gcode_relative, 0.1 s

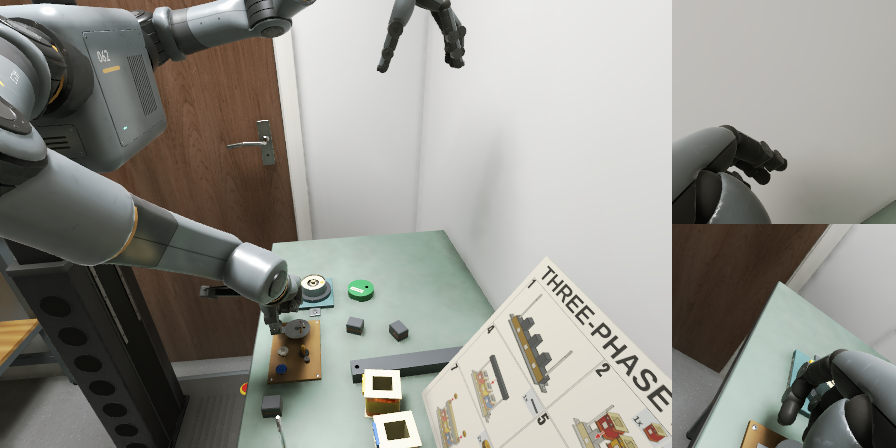R 356 -186 39, 0 0 -100, 19 98 0, 11, tips 17 27 108, 26 66 109, 6 44 75, -13 40 67. L 631 -109 485, 0 -1 -100, -100 0 0, 96, tips 17 13 122, 29 -106 123, 6 -107 125, -18 -107 121. Camera 450 -728 550, 4 87 -49, 100 -8 -6

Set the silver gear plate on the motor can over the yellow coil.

T1 G91 G1 X-0.2 Y0.7 Z-8.5 A0.1 B0.0 C-0.5 S10.2
T1 M100 (thumb) -0.1 1.0 0.0
T1 M100 (index) 0.4 -1.1 0.1
